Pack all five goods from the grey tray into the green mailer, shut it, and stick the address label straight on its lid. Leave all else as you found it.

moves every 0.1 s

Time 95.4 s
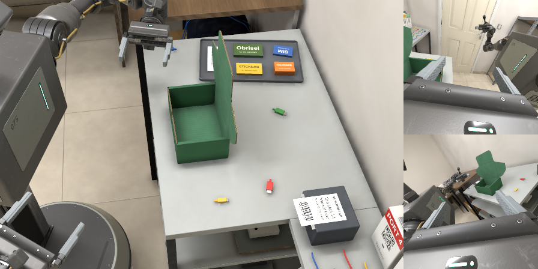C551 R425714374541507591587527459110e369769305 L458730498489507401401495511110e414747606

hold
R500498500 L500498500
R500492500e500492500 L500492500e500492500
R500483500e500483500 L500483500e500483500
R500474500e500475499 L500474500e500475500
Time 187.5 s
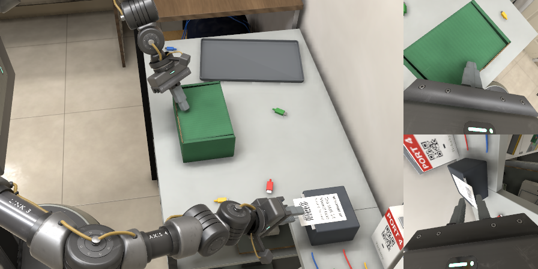C551 R557761399579548538451587492026e450707344 L487760482542581459430500429000e430671556

R516510509
R513508507
R509502504
R504496501
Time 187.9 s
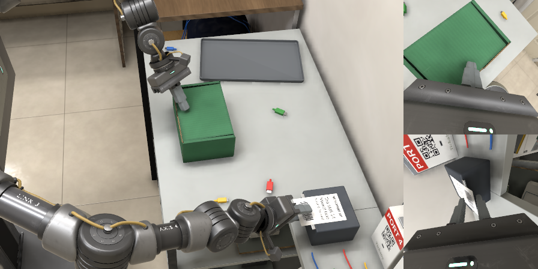C551 R562764402579548538451587492026e453710351 L487760482542581459430500429000e430671556

R501492500
R500492500
R501494500
hold
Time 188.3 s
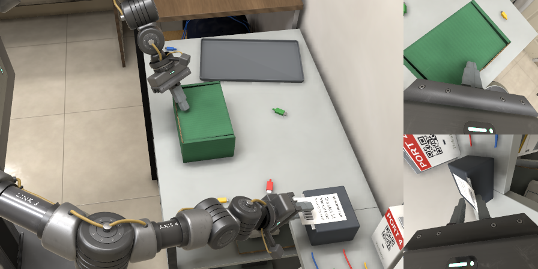C551 R562761402579548538451587492026e453708351 L487760482542581459430500429000e430671556

hold
R500501500500500500474
hold
hold
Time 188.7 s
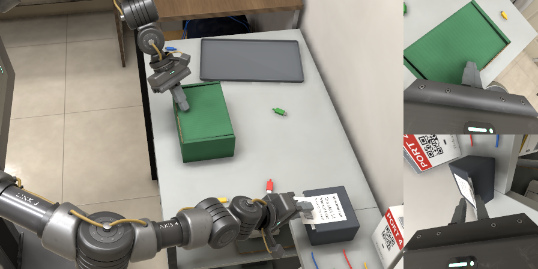C551 R562761402579548538451587492015e453708351 L487760482542581459430500429000e430671556

hold
hold
hold
hold
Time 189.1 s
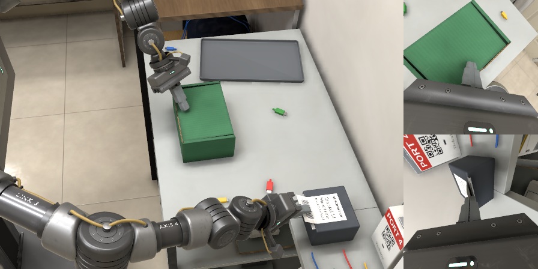C551 R562761402579548538451587492000e453708350 L487760482542581459430500429000e430671556

hold
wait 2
R501494500 L501494500
R500486500 L501487500
R500477500 L501482500
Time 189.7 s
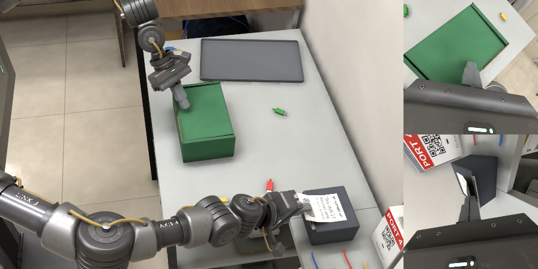C551 R563759402579548538451587492000e453707350 L487758482542581459430500429000e430670556

R498472500 L500482502
R493466500 L501479510
R487463500e492474485 L503475520e493493507
R476460504 L507477534e483488523
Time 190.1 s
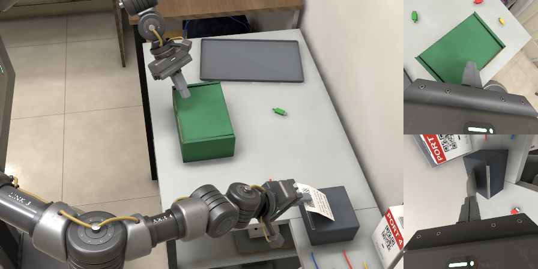C551 R559746401579548538451587492000e451700346 L488749487542581459430500429000e427665559

R467461511 L509483546
R462473526 L509489553e480505537
R462487540 L510491554
R463498549 L510492550
